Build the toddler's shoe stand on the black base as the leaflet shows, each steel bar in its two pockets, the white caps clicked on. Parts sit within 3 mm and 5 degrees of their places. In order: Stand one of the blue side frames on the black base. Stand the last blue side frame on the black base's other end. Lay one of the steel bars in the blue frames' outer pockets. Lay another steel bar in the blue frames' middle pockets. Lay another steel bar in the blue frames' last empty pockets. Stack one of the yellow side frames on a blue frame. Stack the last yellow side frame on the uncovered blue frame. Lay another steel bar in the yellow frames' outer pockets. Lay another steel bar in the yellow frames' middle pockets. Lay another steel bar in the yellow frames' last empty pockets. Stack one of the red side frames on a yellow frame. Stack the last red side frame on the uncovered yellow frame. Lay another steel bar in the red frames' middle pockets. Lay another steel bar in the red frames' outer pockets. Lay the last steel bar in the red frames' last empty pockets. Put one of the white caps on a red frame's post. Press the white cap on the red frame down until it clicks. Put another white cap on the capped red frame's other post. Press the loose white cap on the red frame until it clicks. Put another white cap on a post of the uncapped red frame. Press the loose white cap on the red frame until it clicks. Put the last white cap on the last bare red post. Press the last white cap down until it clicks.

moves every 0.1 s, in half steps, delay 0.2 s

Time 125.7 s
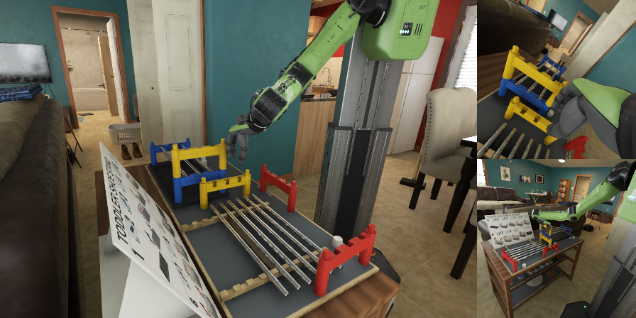C520 R497566436491599511451486586034t515522625i524571626m506571625r490540566e546507474

R490508512
hold
R500498500500500500500
hold
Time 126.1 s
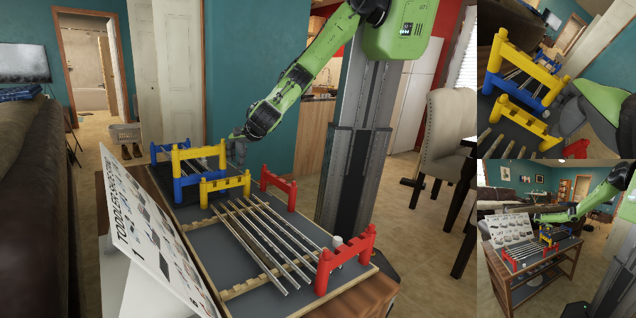C520 R495571443492598516454482587034t515522625i524571626m506571625r490540566e546508475

R500504500e498508501
R500516500e498520501
R500532500e500534500
R502542499e500542500
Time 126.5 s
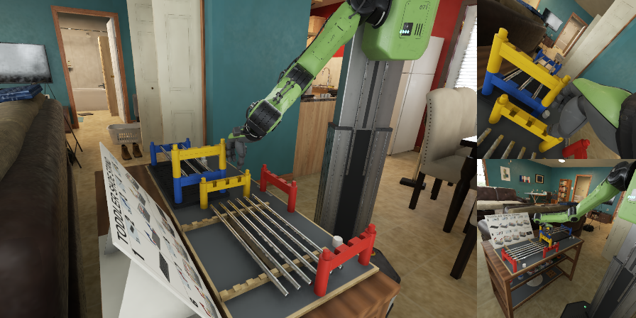C520 R495572443492598516454482587034t515522625i524571626m506571625r490540566e546509475

R501542497e500544500
R499530498e500534500
Re498516501
R500502500
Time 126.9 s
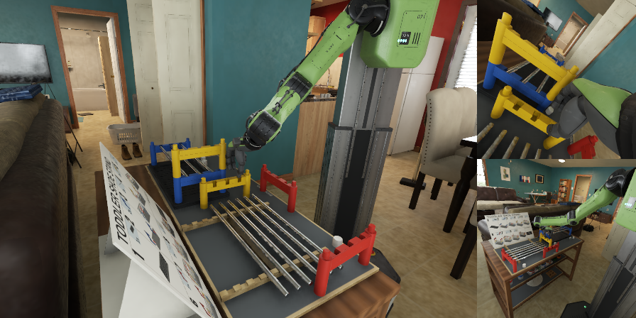C520 R495579443492598516454482587034t515522625i524571626m506571625r490540566e546516475

hold
hold
hold
R501512502498500501500t500502500i500499500m500499500
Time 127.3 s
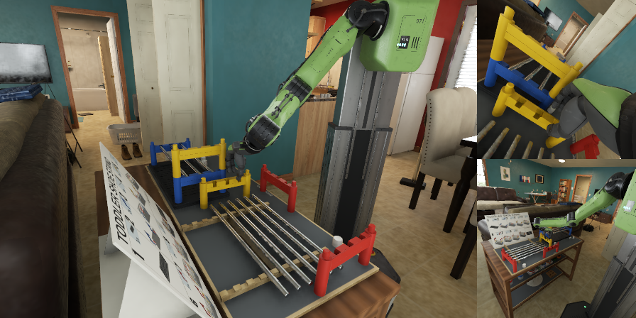C520 R495581443492598516454482587034t515522625i524571626m506571625r490540566e546518475

R499524503t500507498i500497499m500497499r500500499
R499528503496500500500t500503500i500498500m500498500r500500501
R500524500t500504499i500498499m500498499r500500499
R500520500497500499500t501507499i499496500m500497499r500500497
